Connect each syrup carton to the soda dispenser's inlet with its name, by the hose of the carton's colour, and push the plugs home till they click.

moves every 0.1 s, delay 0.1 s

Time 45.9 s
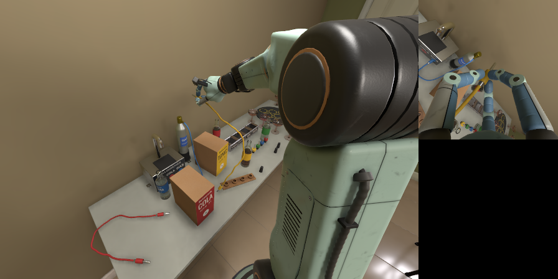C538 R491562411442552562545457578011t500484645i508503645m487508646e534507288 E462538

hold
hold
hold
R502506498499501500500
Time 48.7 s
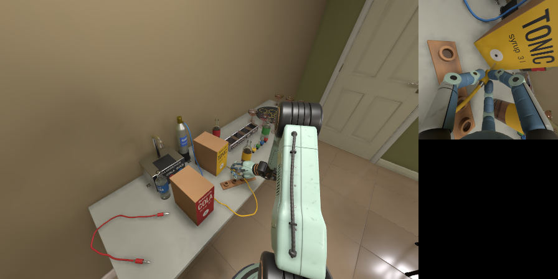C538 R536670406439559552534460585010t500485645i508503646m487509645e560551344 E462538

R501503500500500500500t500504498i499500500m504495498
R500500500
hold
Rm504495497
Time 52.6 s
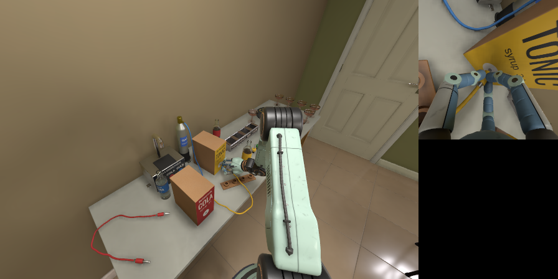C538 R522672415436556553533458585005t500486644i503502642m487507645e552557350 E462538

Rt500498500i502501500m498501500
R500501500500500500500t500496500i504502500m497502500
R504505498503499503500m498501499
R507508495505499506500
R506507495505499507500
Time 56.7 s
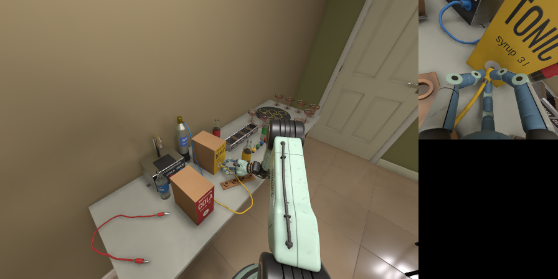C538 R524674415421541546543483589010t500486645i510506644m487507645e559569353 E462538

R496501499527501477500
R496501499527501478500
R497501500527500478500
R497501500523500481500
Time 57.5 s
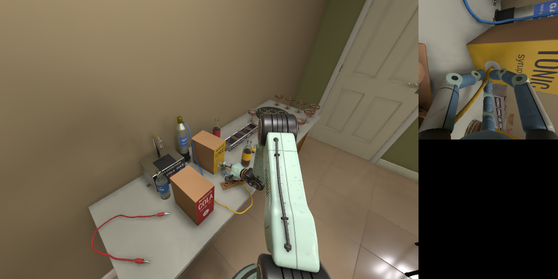C538 R523674414437541566526431568010t500486645i510506644m487507645e553564353 E462538

R500501502483500512500
R500501501
hold
hold
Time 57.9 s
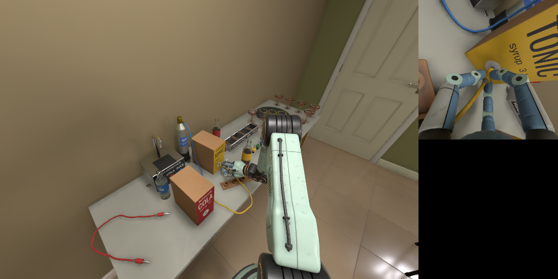C538 R523674415430544556537455581010t500486645i510506644m487507645e556565352 E462538

hold
R500500500t500511494i489493493m513490492
Rt500501500i499500500m501500500
R500500500500500500500t500498500i502501500m498501500
Rt500496500i504502500m497502500
Rt500496500i504502500m497501500
R500501500t500497500m498501500
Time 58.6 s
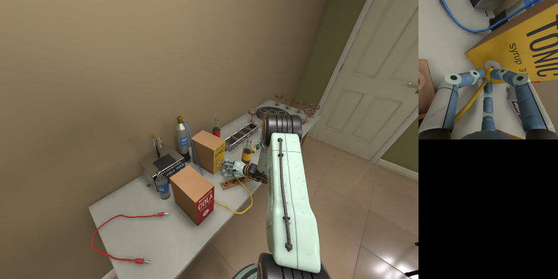C538 R523674415430544556537455581015t500483646i512507645m485508646e556565352 E462538

Ri503502501m498501500
Rt500498500i503502501m498501500
Ri503502501m498502500
Ri503502501
Rt500499501
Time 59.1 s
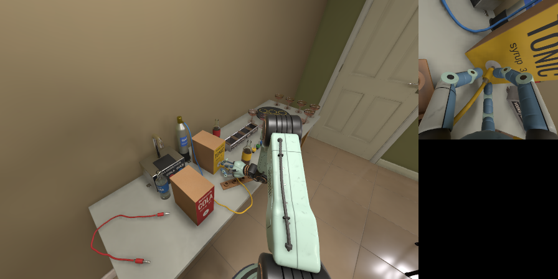C538 R523674415430544556537455581026t500479646i518510646m481511646e556565352 E462538

Rt500499501
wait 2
Rt500502499i499499499m501499499
Rt500507497i492496497m507496497
Rt500503499i498499499m502499499
Rt500507498i492496497m508495497
Rt500511495i487492493m513492493
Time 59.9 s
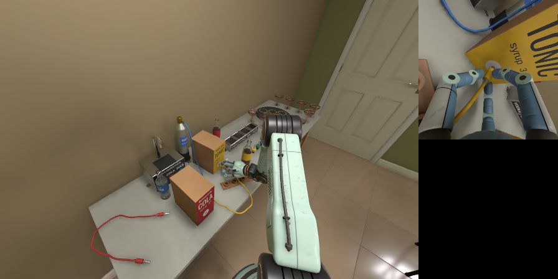C538 R523674415430544556537455581017t500483645i514508644m485509644e556565352 E462538

Rt500499501i501500501m499500501
Rt500505498i495497498m506496497
Rt500511494i488493493m514492492
Ri486492492m516491491
Rt500513494i486492492m516490491
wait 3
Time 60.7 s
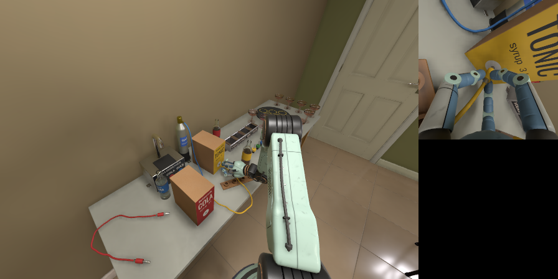C538 R523674415430543556537455581011t500486645i510506644m488507644e556565352 E462538

hold
R499501502488499509500
R499501503477499518500
R500502503473500520500t500515492i484491489m518488488
R500502503472500521500t500517490i481490487m520487485
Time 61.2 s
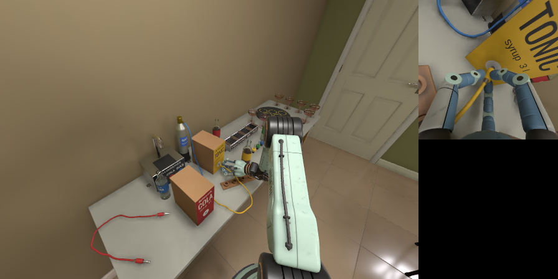C538 R523674415424542549541474587011t500486645i511506644m488507644e558567353 E462538

R500502503472499521500t500519488i478489484m522485483
R499503502476499518500i479489485
R498502500496500503500t500519489
R497500499516500487500
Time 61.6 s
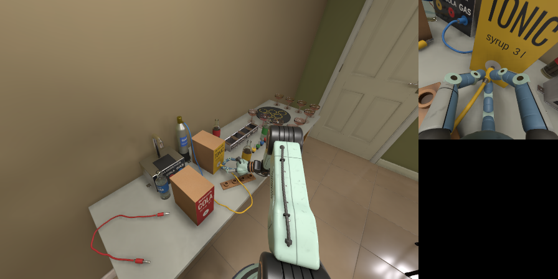C538 R523674416412533533542522588010t500486645i510506643m488507644e562578355 E462538

R496499499525500480500
R495500499527500478500
R495500499527500478500
R496500499527500478500
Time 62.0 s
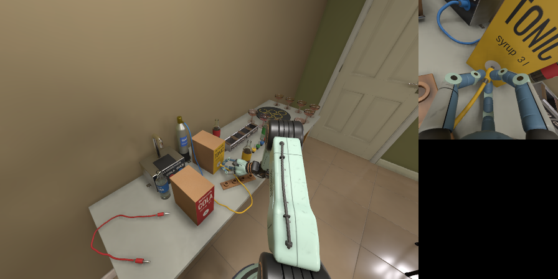C538 R522674416421541546543484589010t500486645i510506643m488507644e559569354 E462538

R496501499527500478500
R496501500527501477500
R497501500527501478500
R497502500524500481500
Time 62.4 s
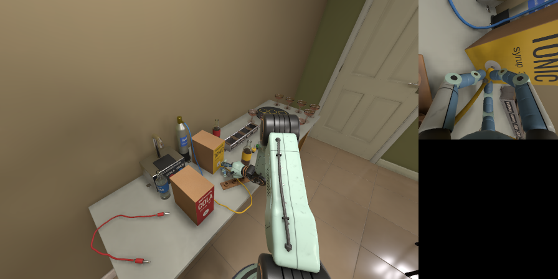C538 R522674415435542563530438572010t500486645i510506643m488507644e553564353 E462538

R499501501505500495500
R500500502484500512500
R501500503474500520500
R501500503474500519500
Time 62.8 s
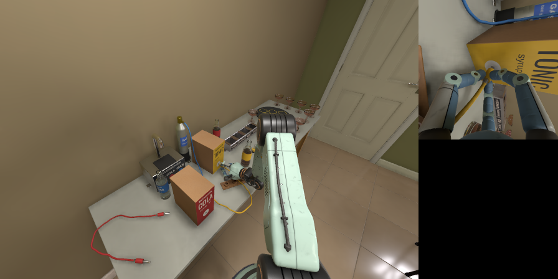C538 R522674415437541566526431567010t500486645i510506643m488507644e552564353 E462538

R501501502484500511500
R500501501494500504500
hold
hold
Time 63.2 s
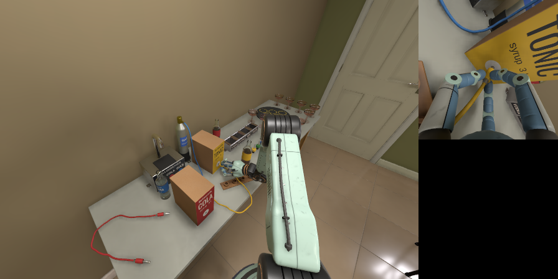C538 R522674416429543556537455581010t500486645i510506643m488507644e555565353 E462538

hold
R500500500t500510495i489494494m512491493
Rt500501500i499500500m501500500
Rt500498500i502501500m498501500
Rt500497500i503502500m498501500
hold
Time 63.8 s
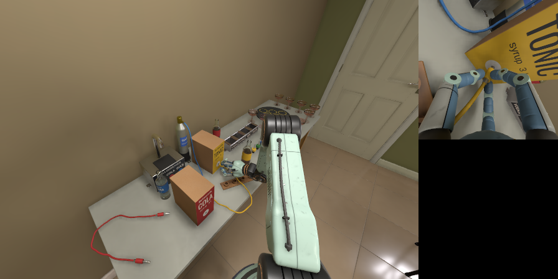C538 R522674416429544556537455581014t500484645i511507644m486509645e555565353 E462538

R500501500
hold
Rt500499500i501501501m499500500
Rt500498501i503502502m498501501
Rt500497501i504502502m497502501
Rt500497501i504502502m497502501
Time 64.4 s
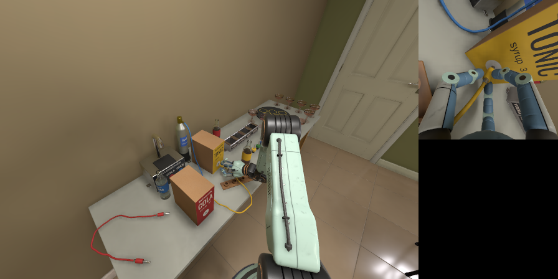C538 R522674416430544556537455581020t500481646i515509645m484509645e555565353 E462538

Ri503502501
Rm498501501
Ri502501501
Ri501500500
Rt500504499i495497498m505497498
Rt500502500i498499500m502499500
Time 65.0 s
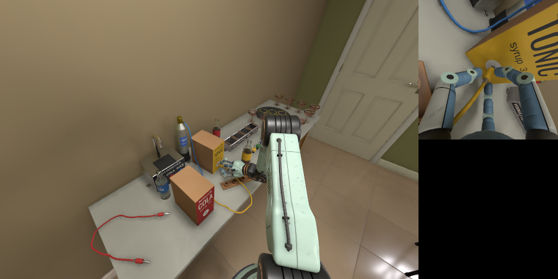C538 R522674416430544556537455581026t500479646i518511646m481511646e555565353 E462538

Rt500505498i493496497m507496497
Rt500499501i502501501m498501501
Rt500504499i495497498m505497498
Rt500508497i491495496m509494496
Rt500515492i482489489m519489489
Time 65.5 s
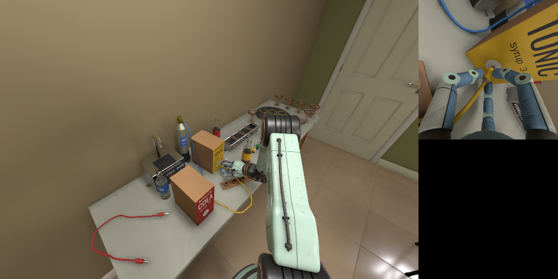C538 R522674416430544556537455581019t500482646i515509645m485509645e555565353 E462538

Rt500520489i477487484m524486483
Rt500516491i481489487m520488486
Rt500512494i486492491m515491490
hold
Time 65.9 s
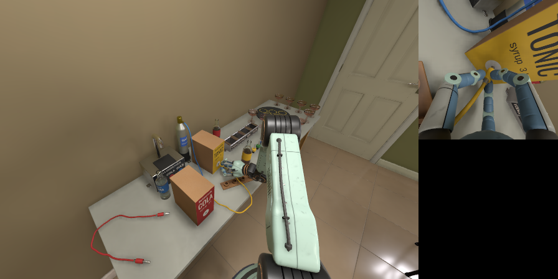C538 R522674416429543556537455581011t500486644i511506644m488507644e555565353 E462538

R500500500
hold
Rm515490490
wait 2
R499500501488500509500
R499501503477499518500
R500501503474499520500t500513493i485492490m516489489
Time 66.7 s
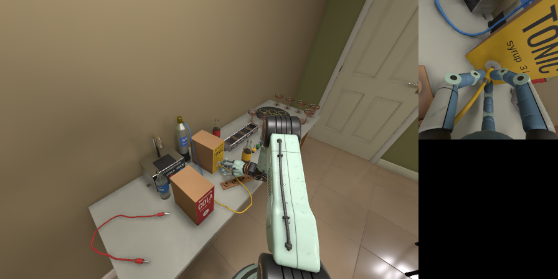C538 R522674416425543551541469586011t500485645i511506644m488507644e556566353 E462538

R500501503473500521500t500515491i482490488m518488487
R500502502472500521500t500517490i480489486m521486485
R500502502476499518500t500518489i479489485m522486484
R499501501495499503500
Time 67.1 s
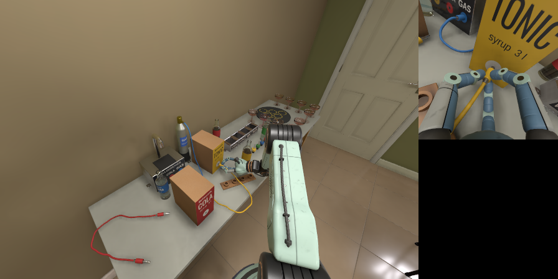C538 R522674416413535535543518589011t500485645i511506643m489507644e561575355 E462538

R497500499516500488500
R496499498526501480500
R496499499527500478500
R496500500527500478500
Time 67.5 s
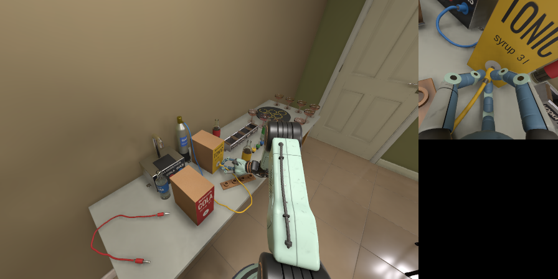C538 R522674416420540544544490589010t500486644i511506643m488507644e559572354 E462538

R496500500527500478500
R496500499527500477500
R497501499528501477500
R497501499528501478500
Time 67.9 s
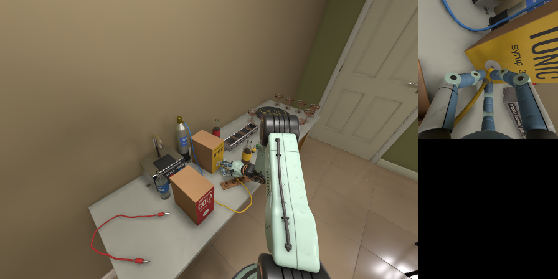C538 R521674416433543561532443576010t500486644i510506643m488507644e554565353 E462538

R498501500523500481500
R499501501505500495500
R500500502484500512500
R501500503475500519500
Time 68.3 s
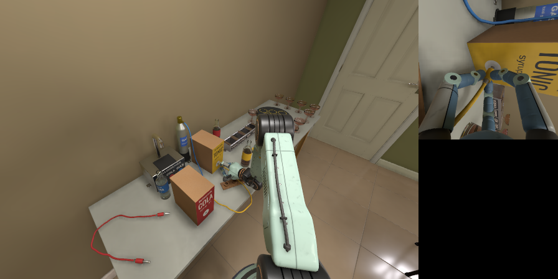C538 R521674416437541566526431567010t500486644i511506643m488507644e551565353 E462538

R501500503474500519500
R501500502484500511500t500517490m522485483
hold
R500501500t500515492i481490488m519486486
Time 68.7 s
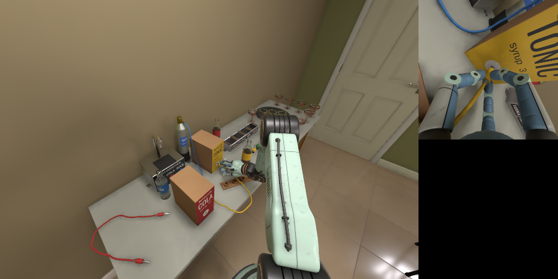C538 R521674416430544556537455581010t500486644i511506643m489507644e554565353 E462538

R500501500499500500500t500511495i486493492m514489490
Rt500512494i485492491m516488489
Rt500515492i482491489m518487487
Rt500517490i480489487m521486484
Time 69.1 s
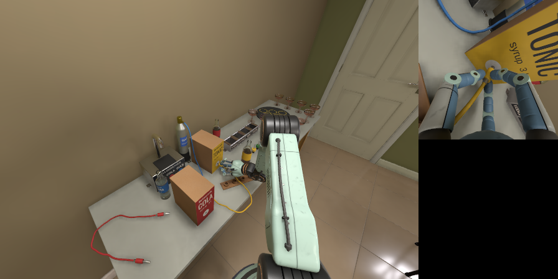C538 R521674416429544556537455582011t500485645i511506644m488507644e554565353 E462538

Rt500518489i479489485m522485483
hold
R498500501
R496500503500500500500
R493500505
R491500507
R492500507
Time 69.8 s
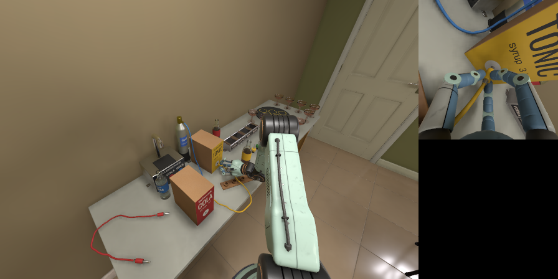C538 R519674418429543556537455581010t500486644i510506643m488507644e553565353 E462538

R494500505
hold
R497500502
Rt500518490i480489487
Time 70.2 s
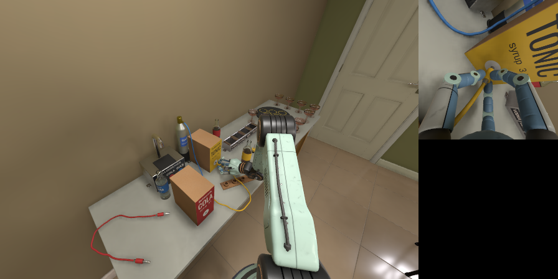C538 R517674419429544556537455581010t500486644i510506643m488506644e552566353 E462538

hold
hold
R498501502
R496501503
R494500504
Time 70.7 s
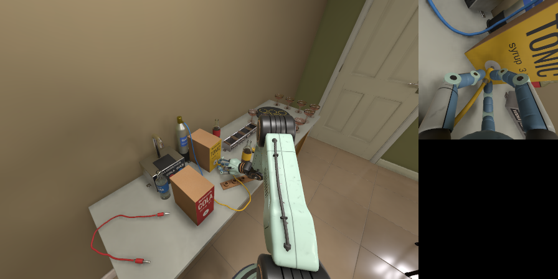C538 R517674419429543556537455581010t500485644i510506643m488506644e552566354 E462538

R493500506
R491501507
R489501507
R487501507i480488486m524488484
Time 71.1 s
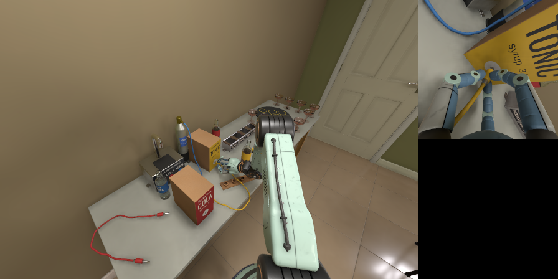C538 R516674421430544556537455581010t500486644i509506643m486506644e550566354 E462538

R487501507
R487501506
hold
hold
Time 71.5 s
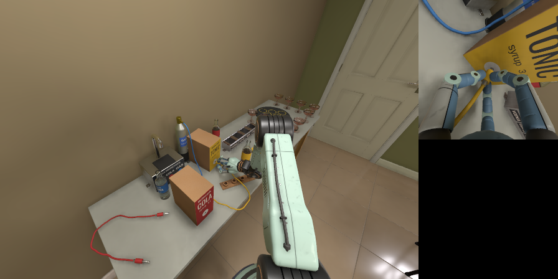C538 R516674421430544556537455581010t500486644i508507642m485506644e550566354 E462538

hold
hold
R489502504
R490502504498499501500
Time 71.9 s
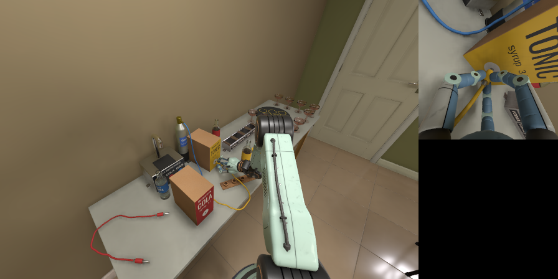C538 R516674421430544556537455581010t500487644i507507642m484506645e550566354 E462538

R491502505489499509500
R491502505478499517500
R491502505474499520500
R492502504476499518500
